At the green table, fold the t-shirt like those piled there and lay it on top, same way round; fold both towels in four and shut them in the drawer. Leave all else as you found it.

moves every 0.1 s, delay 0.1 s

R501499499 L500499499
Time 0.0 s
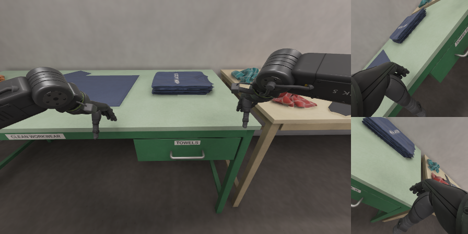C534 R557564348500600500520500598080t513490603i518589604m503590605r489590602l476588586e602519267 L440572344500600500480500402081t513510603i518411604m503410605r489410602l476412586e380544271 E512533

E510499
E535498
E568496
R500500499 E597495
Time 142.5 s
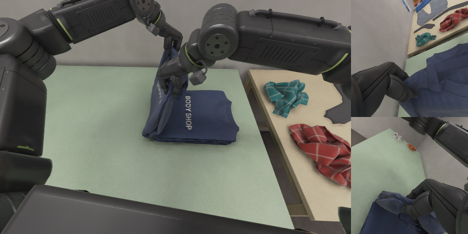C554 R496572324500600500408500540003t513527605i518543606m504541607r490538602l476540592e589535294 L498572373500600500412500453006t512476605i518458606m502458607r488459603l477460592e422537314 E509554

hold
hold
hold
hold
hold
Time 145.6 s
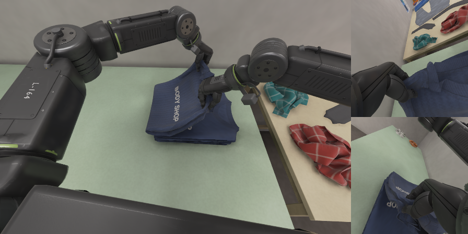C554 R525586323500600500408500540003t513527605i518543606m504541607r490538602l476540592e612546278 L527586372500600500412500453006t512476605i518458606m502458607r488459603l477460592e445542319 E509554

R517526498 L517526498
R515525498 L515524498e519511501
R514524498 L514524498
R513523498501500501500 L513522498500500501500
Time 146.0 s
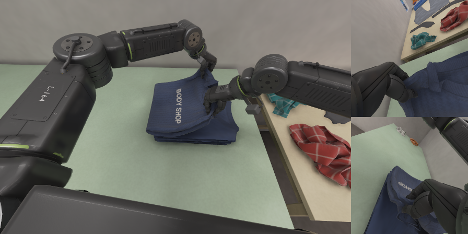C554 R531594323500600500408500540003t513527605i518543606m504541607r490538602l476540592e615550274 L533594372500600500412500453006t512476605i518458606m502458607r488459603l477460592e450545320 E509554

R513521498502500503500 L512521498499500503500
R512521498502500504500 L512520499498500504500
R512520498502500504500e508510486 L511520499498500504500
R511519498502500504500e507509487 L511520499498500504500
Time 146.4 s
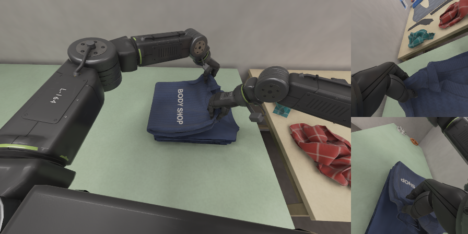C554 R535601322497600501408497540003t513527605i518543606m504541607r490538602l476540592e618553270 L537601372498600499412497453006t512476605i518458606m502458607r488459603l477460592e456548320 E509554

R510519498502500504500e506508488 L510519499498500504500
R509519498502500504500e506510488 L509519498498499505500
R509518498502500505500e505509489 L508517499498499505500
R508517498502500505500 L508516499499500505500
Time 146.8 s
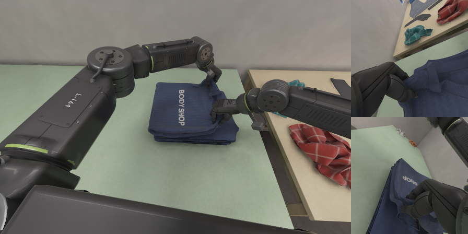C554 R538608322493600503409492540003t513527605i518543606m504541607r490538602l476540592e620557266 L540608372493600496412492453006t512476605i518458606m502458607r488459603l477460592e464552319 E509554

R507516498502500504500 L507515498499500504500
R505511499502501503500 L504510498
L501506498499500501500
R500502499
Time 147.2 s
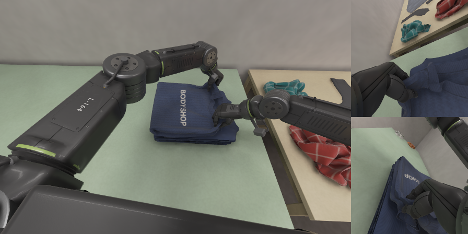C554 R541613322488599505409487540003t513527605i518543606m504541607r490538602l476540592e621559263 L543613372488599494413487453006t512476605i518458605m502458607r488459603l477460592e470555317 E509554

hold
hold
hold
hold
hold
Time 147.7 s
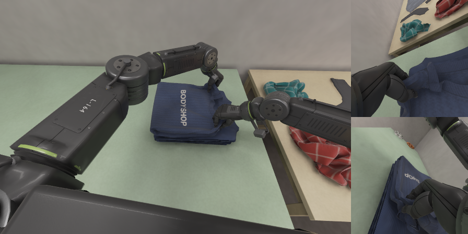C554 R541614322487599506410486540003t513527605i518543606m504541607r490538602l476540592e621560262 L543614372488599494413486453006t512476605i518458605m502458607r488459603l477460592e471556316 E509554

R498499500
R497499500 L498499498
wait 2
L498499499
hold
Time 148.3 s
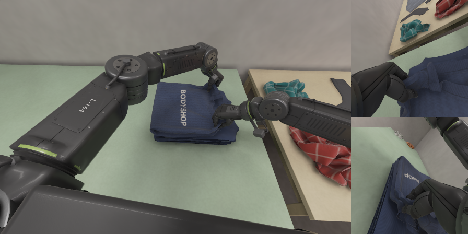C554 R541614322487599506410486540003t513527605i518543606m504541607r490538602l476540592e621560263 L543614372488599494413486453006t512476605i518458605m502458607r488459603l477460592e471555317 E509554

hold
R503500496501500501500 L502500496499500502500
R508501492501500503500 L506501494498501504500e519507492
R511502490502500504500 L509502492498501505500e524508490
R512503489502501504500 L509503491497502506500e529508487
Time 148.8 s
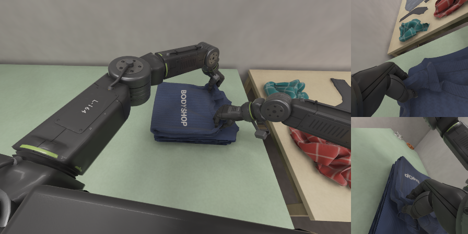C554 R542614321486599506410484540003t513527605i518543606m504541607r490538602l476540592e622560261 L544614371486599493413484454006t512476605i518458605m502458607r488459603l477460592e473556316 E509554

R511503490502501504500 L508503492497501506500
R509504491502501504500 L506503493497502506500
R507504493502501504500 L504503495498501505500
R504504495502501504500 L502503494498501504500e543503474
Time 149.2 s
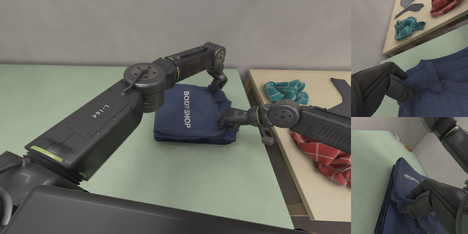C554 R545615319481598509411479540003t513527605i518543606m504542607r490538602l476540592e624560255 L546615369479597490413477456006t512476605i518458605m502458607r488459603l477460592e482558312 E509554

R502504496 L500504495e533503479
R501505497 L498505494499501502500e519503487
R500505498500500501500 L497505495e504503497
R499506499 L497504497e497502501
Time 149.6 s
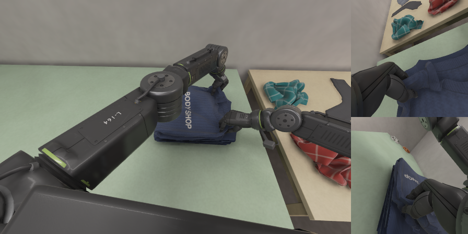C554 R546616318478597511412476541003t513527605i518543606m504542607r490538602l476540592e625561253 L547617368476596488414474457006t512476605i518458605m502458607r488459603l477460592e492559306 E509554

L497503497e496503502
hold
hold
hold
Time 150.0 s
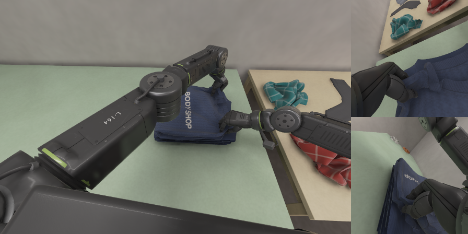C554 R546617319477597511412475540003t513527605i518543606m504542607r490538602l476540592e625562253 L547617368476596489414473457006t512476605i518458605m502458607r488459603l477460592e492559307 E509554

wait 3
R500504498t505538480i497478489m501488493r500498499l500501501 L499502498t506459479i497521489m502512493r501501500l499498501
R501504498499500499500t502520493i499497498m499504499r499511502l496511503 Lt503478493i499503499m501496499r499488502l495487503
R502505498t500488501i500524502m499528501r498530503l497532501 L500501499500499499500t501509500i500475502m500473500r499474502l497470501e506500497
R502504498t500471500i500533500m500538499r499538501l502536497 L500501499t501526499i500467500m500463499r500467499l500465497e508500494
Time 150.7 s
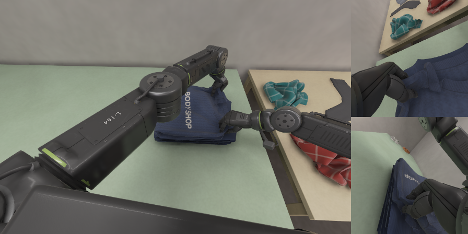C554 R546617318477597511412475540003t512527605i518544606m503543607r489540602l475543593e625562253 L547618368476596489414473457007t512476605i518457606m503456607r488456604l475456593e492559307 E509554

R502503498499500499500t500465499i499531498m501534497r500534498l504528495 L500501499501500499500t501531499i499469498m501468497r501473497l503475496e508501494
Rt500473497i499526494m502522495r503520496 Lt501527497i499475496m501479497r502485497l502487496e505502496
R500500499499500499500t500485497i499510498m501508498r502507498l501506498 Lt500509499i499481495m501487497r502492498l502494498
R500500499t501497499i500502500m500501500 Lt500499500i499485495m500491498l501496498
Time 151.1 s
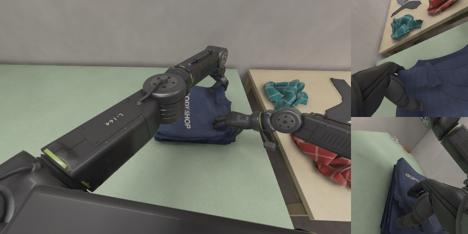C554 R547618318478597510412476541069t513498604i517579605m503581605r489581603l476579590e625562252 L547618368477597489413474457068t513503604i517424606m504420605r488422603l475422591e494559305 E509554

Rt502502501m500497502r500499500 Li500489497m500494499
Rt501505501m500497501 Li500497499
Rt499505501 Li501507503m499497501l501500500
Rt499505501i500499500 Li501510503m499498501l501501501
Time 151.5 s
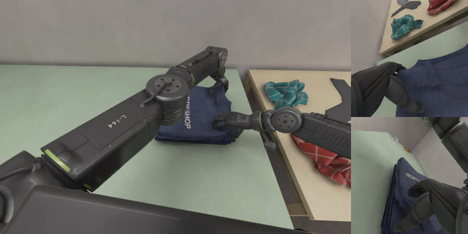C554 R547618318479597509412477541074t514495604i517581605m504581605r490581602l477580590e625562252 L547618369477597489413475457078t513502604i517409601m504416603r490419602l476419589e495559304 E509554

Li501509503m499499502
Li500506502m500500502l500499500
Li500503501m500501502l500499500
Rt500499500 Li500501500m500501501
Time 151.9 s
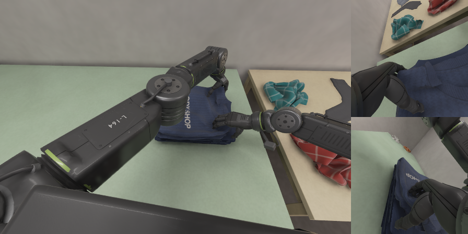C554 R547618318479597509412477541069t513499605i517580605m504581605r490581602l477580590e625562252 L548618369477597490413475457072t513502604i518419605m503416604r490419602l477419590e495559304 E509554

Lm500502501
Li500499500
Lm500503501
hold
Lm499504501
hold
Lm500504500
Lm500504500
hold
Lm500503501
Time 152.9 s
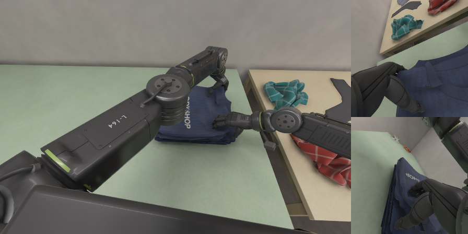C554 R547618318479597509412477541070t513498605i517580605m504581605r490581602l477580590e625562252 L548618369477597490413475457070t513502604i518419605m503420605r490419602l477419589e495559304 E509554

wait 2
Lm501500500
Lm500499500
hold
L497500497
Lm500498500
R499498499499499498500t499499499 L499498501501499498500e481501513
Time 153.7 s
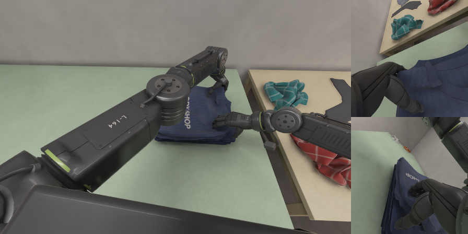C554 R547618318479597509412477541070t513498605i517580605m504581605r490581602l477580590e625562252 L547618369477597489413475457069t513502604i518419605m503421606r490419602l477419589e495559304 E509554

R500496500498499495500 L499496501502499495500m500497500
R501495500497498492500 L499494499504499492500
R501494501497498491500t500500501 L498492497504499490500
R502494499496497490500 L500491496505499489500
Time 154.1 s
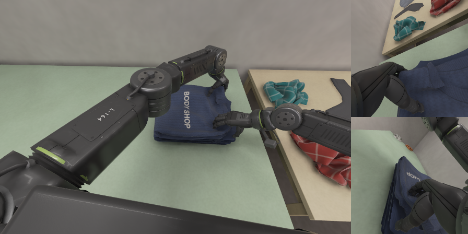C554 R548617318484598507410482540071t512497604i517580605m504581605r490581602l477580590e625561253 L548617369482598492413480455070t513502604i518420605m503419606r490419602l477419589e485559310 E509554

R504494499496497490500 L502492497504498489500m500501500
R505495499496498490500 L504493499505498489500
R505496500496498490500 L504494500504498489500
R505497500496498490500 L505495501505499489500
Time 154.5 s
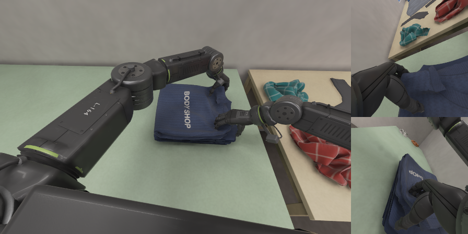C554 R550616318494600503408493538070t512498605i517580605m504581605r490581602l477580590e624559256 L550615369493600497412492453070t513502604i518420605m503419606r490419602l477419589e474559315 E509554

R506497499496499490500 L505496502504500489500
R507497498496500490500 L508496502505500490500
R509497497497500491500 L509496503505500491500
R509498496497500491500 L511497503505500491500
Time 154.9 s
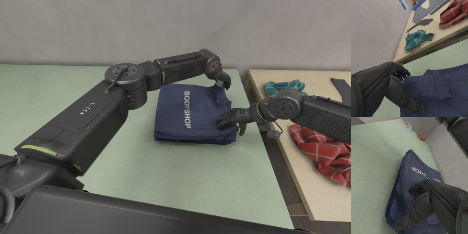C554 R553615317505600498407505537070t512498605i517580605m504581605r490581602l477580590e623558258 L552614370504600502412504453070t513502604i518420605m503420606r490419602l477419589e469560316 E509554

R510499496497500491500 L512498504504500491500
R511499496496500491500 L513498504504500491500
R511499496496500491500m499499500 L513498504505500492500
R513499495497500492500 L514499504505500492500
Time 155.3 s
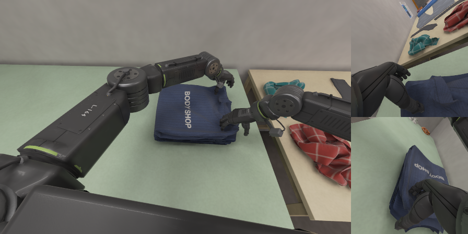C554 R556614316514599495408515537071t512498605i517581605m504582605r490581602l477580590e623556259 L557613372513599506413515453070t513502604i518420605m503420606r490419602l477419589e470562316 E509554

R514500495497500493500 L515500505504500493500
R516501495498500495500i500499501 L517500505503500493500
R518503495498500496500i501499501 L519499506503500494500
R519504494499500496500i501498501m500497501 L520500506503500494500
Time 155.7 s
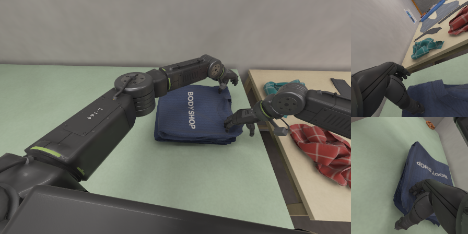C554 R561614315520598492409522536072t512498605i517582605m503583605r490581602l477580590e624555259 L562613374521597510414523454071t513503604i518420605m503420606r490419602l477419589e474565314 E509554

R520504494498500496500i501497501m500496501e504497491 L519500506504499494500t500498501
R519504494498500496500m500495501e502496494 L517501504504499494500
R517505494498500496500i501495501m500493501 L513501502504500494500
R515504494m500492501r499499501 L509500501503500495500t499498500
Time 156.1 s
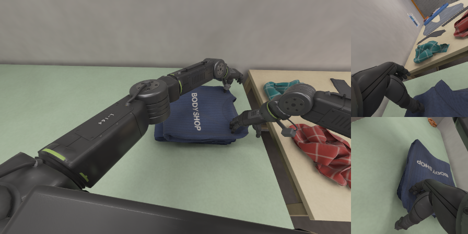C554 R567615314523597491410524536074t512498605i518583605m503585605r490582602l477580590e625555256 L569613377527595514416530455070t513502605i518420605m503420606r490419602l477419589e485567310 E509554

R513502494499500498500i500494501 L505497500
R512499495499500500500m500491501 L503494499501500498500t499500500
R510494495500500501500i500494501m500491501 L502489499501500498500t500501500
R508488496500500502500i500496500 L501484498
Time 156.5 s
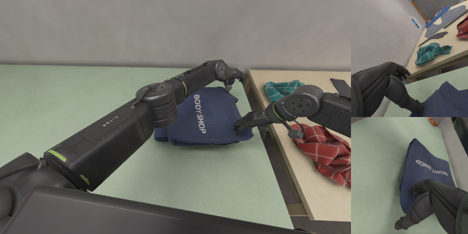C554 R571614313523597491410525536069t512498605i518580606m503580605r489581603l477580590e626554253 L571613377530594516417534455069t512501605i518420605m503420606r490419602l477419589e489567307 E509554

R506482496501500502500 L499480498
R504476496501500503500i500501499m500503499 L498476498501500499500
R503473496501500503500i500503499m500505499r500500499 L498474497501500498500
R503470497501500503500i500503500m500505500 L498472497
